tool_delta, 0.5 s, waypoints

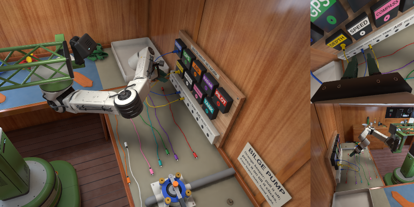R 97 796 995, 69 66 29, 14 27 -95, 30. Base. Camera 1865, 4 71 70, 100 -5 0

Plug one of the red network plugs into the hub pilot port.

R500693542441511536500 B500500500
